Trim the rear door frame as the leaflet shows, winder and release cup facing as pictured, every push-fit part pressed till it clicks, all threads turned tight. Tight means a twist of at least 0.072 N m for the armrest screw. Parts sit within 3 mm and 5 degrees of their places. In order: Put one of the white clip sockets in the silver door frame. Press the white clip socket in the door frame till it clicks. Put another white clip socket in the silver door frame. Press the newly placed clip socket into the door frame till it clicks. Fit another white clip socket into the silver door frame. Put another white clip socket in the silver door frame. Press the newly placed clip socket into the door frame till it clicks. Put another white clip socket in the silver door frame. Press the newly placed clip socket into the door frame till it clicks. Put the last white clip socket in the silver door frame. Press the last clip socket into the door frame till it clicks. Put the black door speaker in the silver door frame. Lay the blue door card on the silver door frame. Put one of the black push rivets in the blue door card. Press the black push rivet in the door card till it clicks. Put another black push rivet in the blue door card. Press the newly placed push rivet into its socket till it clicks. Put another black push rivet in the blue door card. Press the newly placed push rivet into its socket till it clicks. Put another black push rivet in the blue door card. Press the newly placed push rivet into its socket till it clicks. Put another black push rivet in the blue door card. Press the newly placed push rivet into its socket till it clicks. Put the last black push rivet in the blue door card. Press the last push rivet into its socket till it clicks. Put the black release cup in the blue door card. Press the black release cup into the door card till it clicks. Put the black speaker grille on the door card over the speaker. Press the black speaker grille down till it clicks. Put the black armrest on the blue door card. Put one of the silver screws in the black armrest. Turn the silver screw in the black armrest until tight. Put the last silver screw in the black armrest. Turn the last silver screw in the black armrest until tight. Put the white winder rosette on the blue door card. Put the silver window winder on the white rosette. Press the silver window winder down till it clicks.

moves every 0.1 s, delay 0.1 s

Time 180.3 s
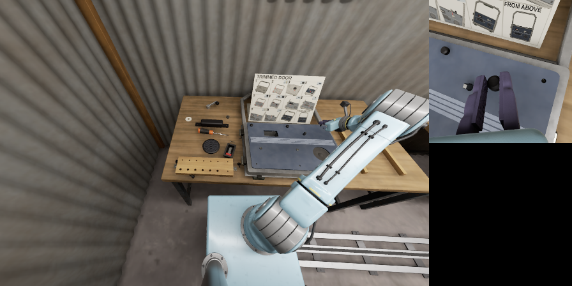C555 R654645392464559572589500545016e619568318 E500555

R548509491513497506500
R539512496510498505500
R523516503507498504500
R508520509504499502500
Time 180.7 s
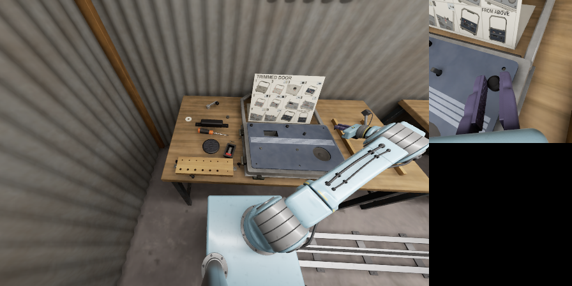C555 R671649390457545578587500548016e630585313 E500555

R499518512
R496513510
R497507505
hold
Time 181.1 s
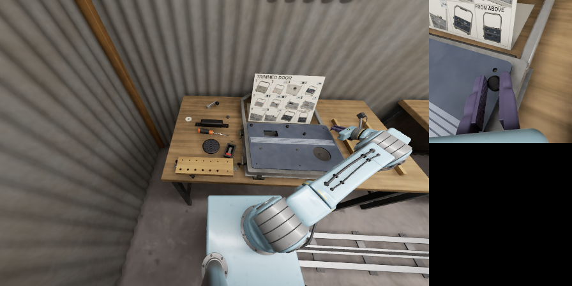C555 R671656394456543579587500549016e632596315 E500555

R500500500
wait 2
R497501503
R494501507
R491502513
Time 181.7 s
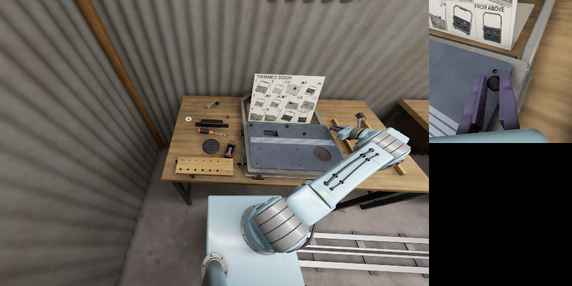C555 R669656395456543579587500549016e632596316 E500555

R488503516
R490503513
R494502508
R497503503
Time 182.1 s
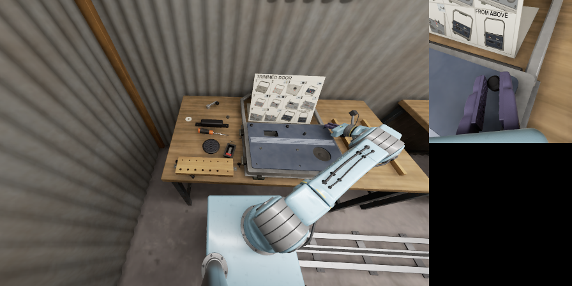C555 R665657401456543579587500549016e630596319 E500555

R499507501
R500510500
R500512500
R500510500
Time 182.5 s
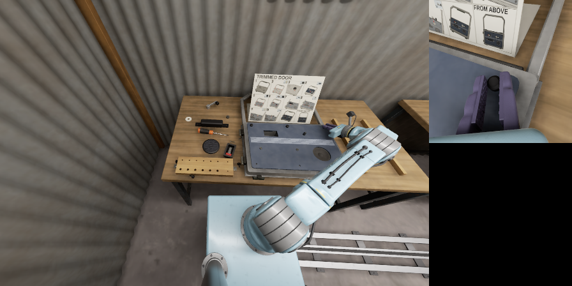C555 R665661401456543579587500549016e630599319 E500555

R500506500
R500503500
hold
hold
R500502500500500500510
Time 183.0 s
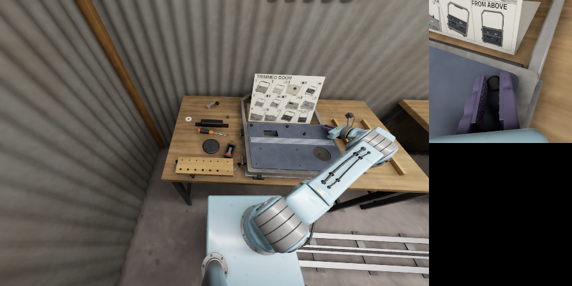C555 R665662401456542579587500549016e630601319 E500555

R500502500500500500507
hold
R499500500
R500496501498500499500
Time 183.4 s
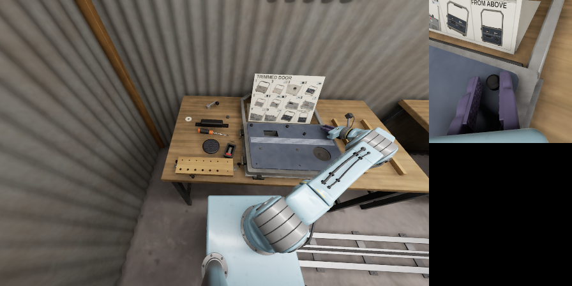C555 R665663401456542579587500549024e630601319 E500555

R500489502495500498500
R500486501495500497483
R501490500497500498500
R501497500
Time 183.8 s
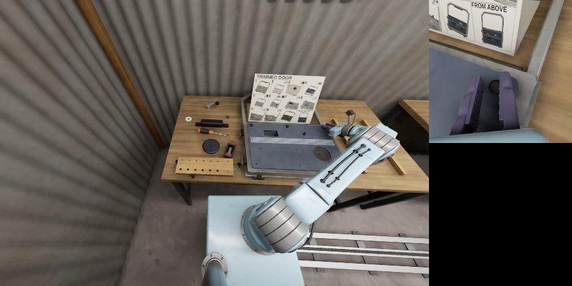C555 R665659401457548577587500549011e629596321 E500555

R500504501
R500507500
R500508500
R500510500
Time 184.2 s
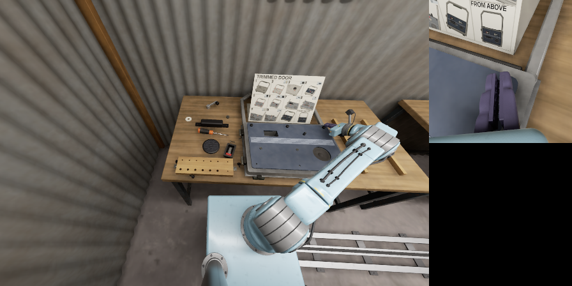C555 R665660402457548576587500549003e629597321 E500555

R500517499
R500520499
hold
hold
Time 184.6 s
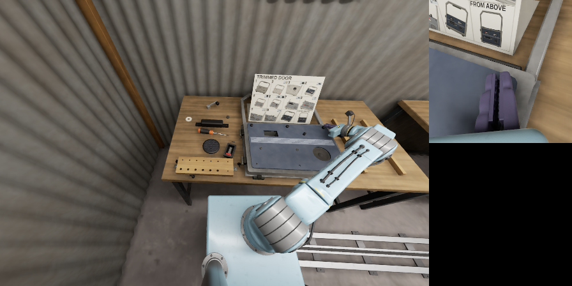C555 R666661402457546578587499549003e630599321 E500555

R499510499
R498500499496499499500
R491486497495498498500
R481473493495497497500
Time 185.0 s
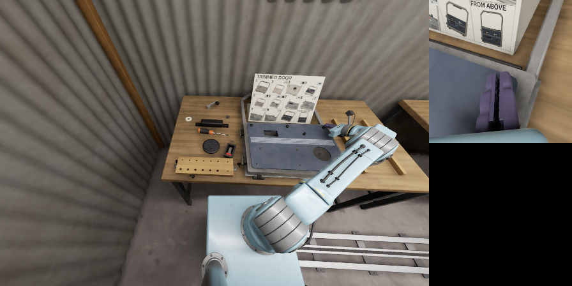C555 R665660401456548576587501549003e628594320 E500555

R465473487493493495500
R452485481489490493510
R444493478487488491500
R439496476486486490528
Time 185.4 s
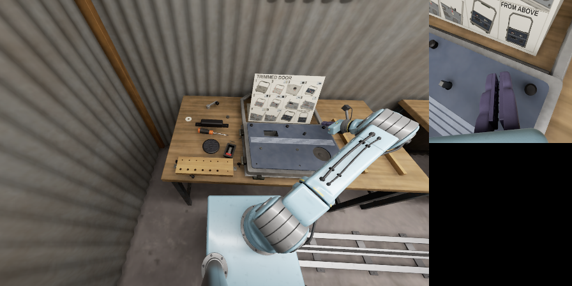C555 R648651394454561564581499559007e617570321 E500555

R438499475485485488500
R436501474484484486511
R438502474484483485500
R437502473485483484500
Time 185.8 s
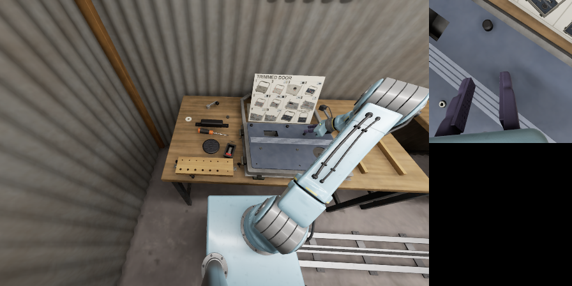C555 R621651382456581539566499575035e597551324 E500555

R437502474486483483500
R440501475487483482500
R443501477489484482500
R447501478491486483500e448480497
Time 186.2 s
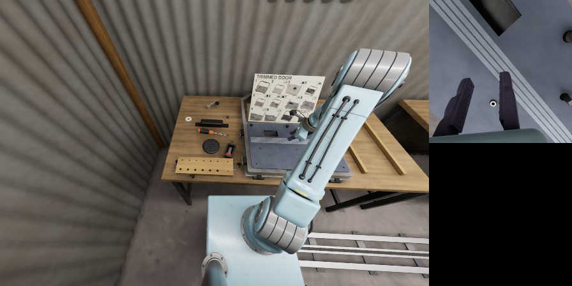C555 R595651370474596514545499589035e571538325 E500555

R451501479492486484500e450484495
R451500481493486484500e450487494
R451500482494487483500e451489492
R455501483496488484500e454492492
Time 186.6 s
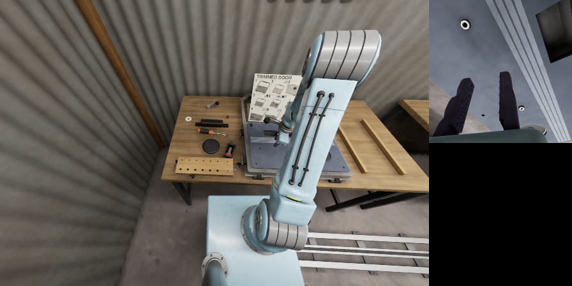C555 R574651361497600501525500597035e550532321 E500555

R458502485497489486500e454496493
R459504485497489487500e452499494
R459507485498490487500e450503495
R457510484499490487500e446507495
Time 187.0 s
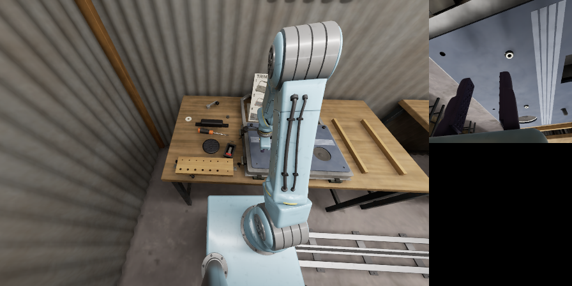C555 R555653353518598498508500600035e530531318 E500555

R455514484499490487500e443512495
R455520484500491487500e440519496
R460525485500493489500e443524498
R472525490500495493500
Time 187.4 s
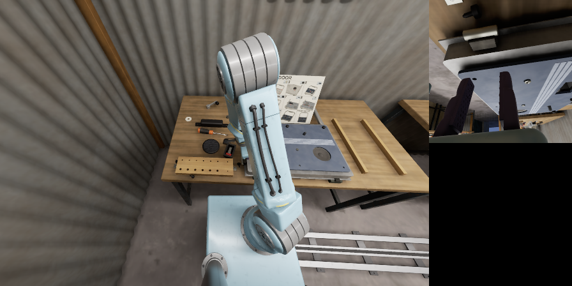C555 R539659346535594502495500600035e511536316 E500555

R483524494500497496500
R492521497
R498514500
R501506500
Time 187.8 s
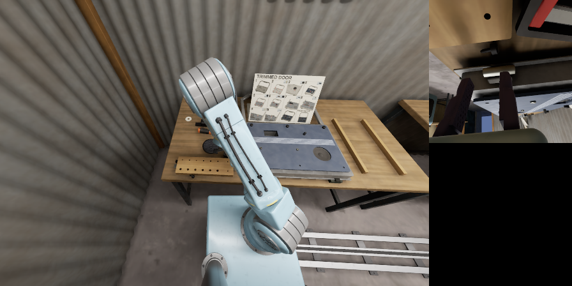C555 R530669343542591504490500600035e494547317 E500555

hold
hold
hold
R500505501500498500500
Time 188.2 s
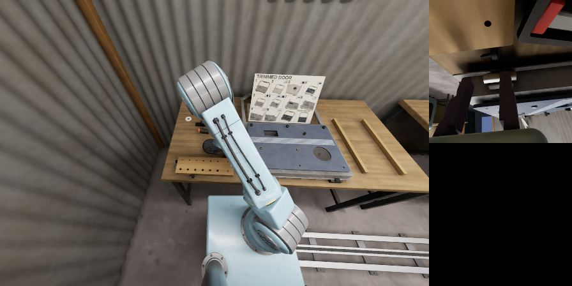C555 R530670343542591504490500600035e494548317 E500555

R500511501500497500500
R499514502500497500500
R499514502500497500500
R501511501
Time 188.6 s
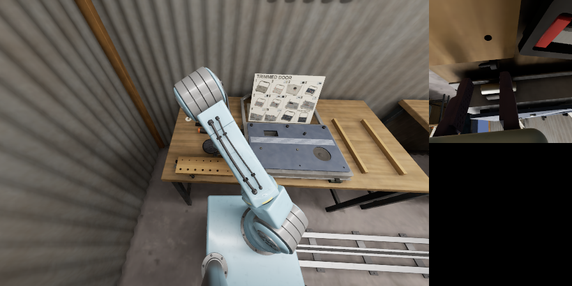C555 R530675344542591506486500599035e491552319 E500555

R503509500
R505510500
R505511500
R504509500
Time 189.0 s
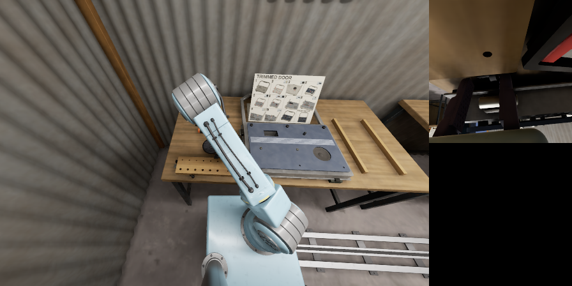C555 R532680344542591506485500599035e488557322 E500555

R503506500
hold
hold
R500500500500500500465
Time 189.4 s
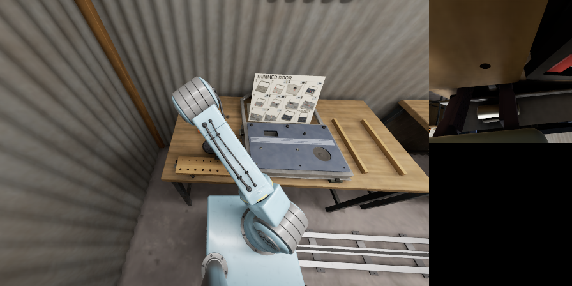C555 R533682344542591506485500599035e487560324 E500555

hold
hold
hold
hold
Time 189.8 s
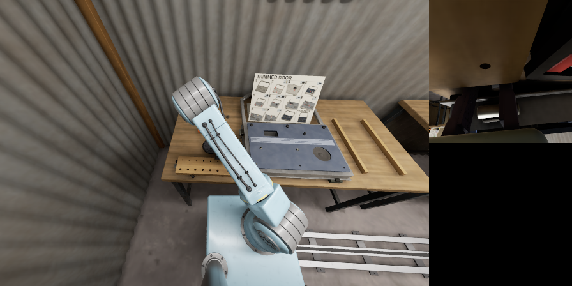C555 R533682344542591506485500599028e487560324 E500555

hold
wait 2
R499497500
R497493500
R494488499
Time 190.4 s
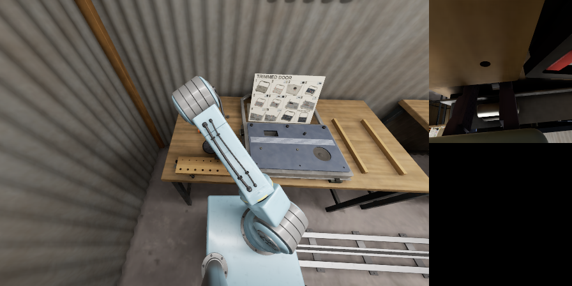C555 R532681344542591506485500599027e487559323 E500555

R493485499
R494488499
R496492500
hold
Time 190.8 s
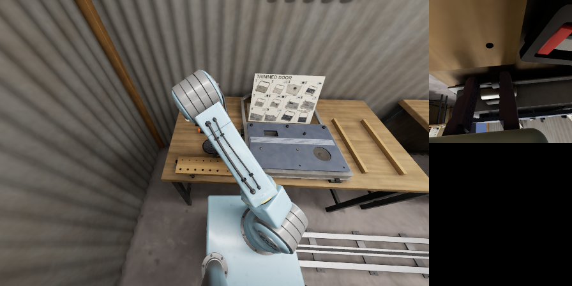C555 R530675344542591506485500599027e489553320 E500555

hold
R500500500
hold
R500499500
R500494500
R499489502500498500500
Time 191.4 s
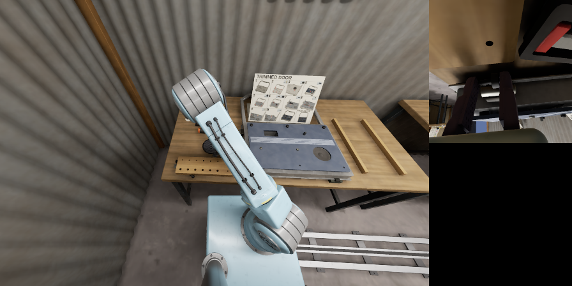C555 R530674344542591506485500599027e490551318 E500555

R495485511500490501500
R489484523500481502500
R486486531499473503500
R484489534499468503500
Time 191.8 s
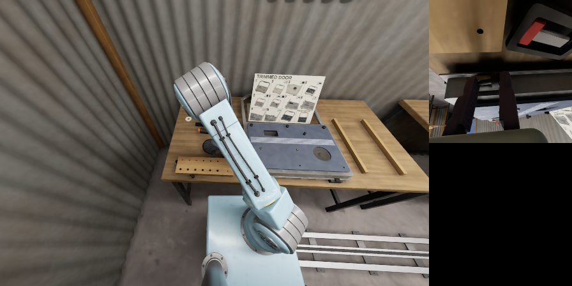C555 R527669349539591512471500596027e493547316 E500555

R485494530498466503500
R485498527498466503500
R486500526498465503500
R486501524497466503500
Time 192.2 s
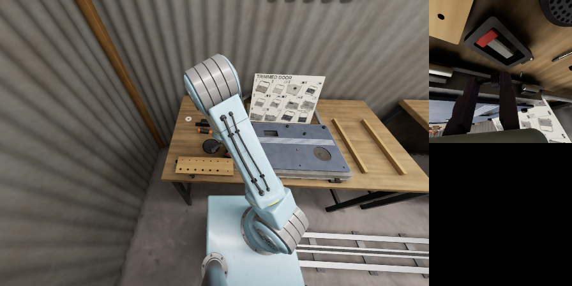C555 R519666363523594527423501564027e500544318 E500555

R487503524497468502500
R487506525497469502500
R486511525497471502500
R487514526497473501500
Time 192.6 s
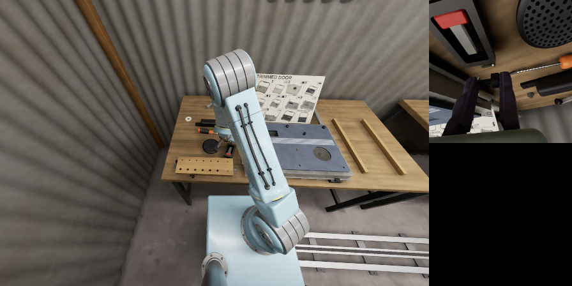C555 R514667373508595529403501526027e509544325 E500555

R488517524497476501500e540517532
R490518520498481501500e534520529
R494516512499489500500
R496514505500495500500
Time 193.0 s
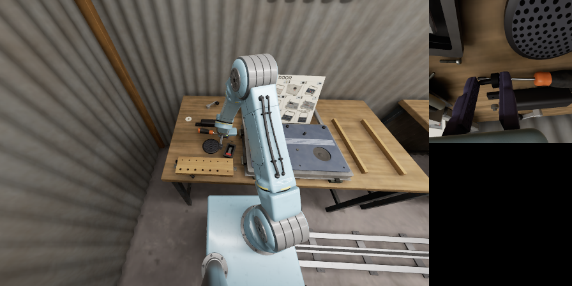C555 R508676383497597526401500488027e525553340 E500555

R498512501
R500511500
R500508500
R500506500
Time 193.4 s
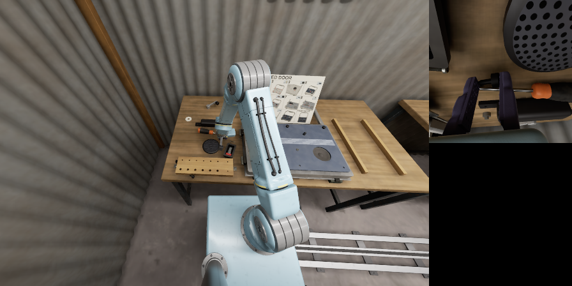C555 R507681384496597526401500485027e519557341 E500555

hold
hold
hold
hold
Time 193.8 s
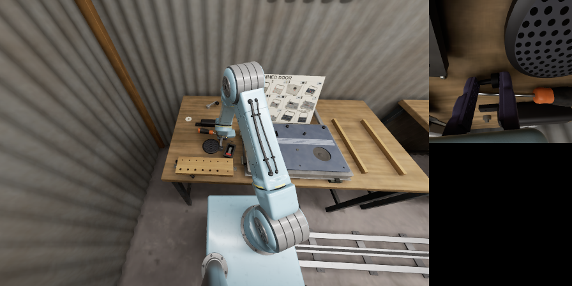C555 R507682384496597526401500485027e518557341 E500555

hold
R499500500500500500510
R499501500
R499501500500500500507
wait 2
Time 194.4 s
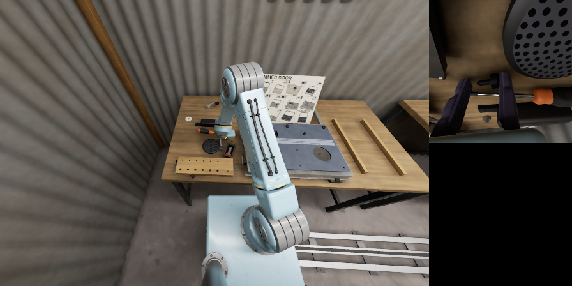C555 R507682384496597526401500485036e518557341 E500555

hold
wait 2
R500497500
R500493500500502500489
R501489500498510500500
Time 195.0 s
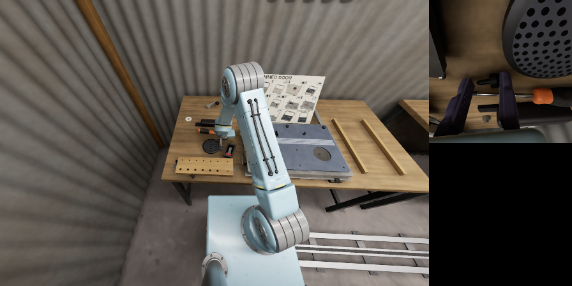C555 R507681384496597526401500485035e520556341 E500555

R501488501496519500500
R504488503495527500500
R502489502495532501500
R502489502495534502500
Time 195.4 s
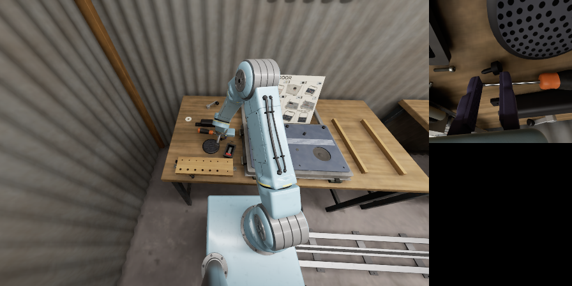C555 R507677384503598522401500511024e528555342 E500555

R503489502495534502500
R503489502495534503500e512499501
R501489502495534504500
R502489503496533505500
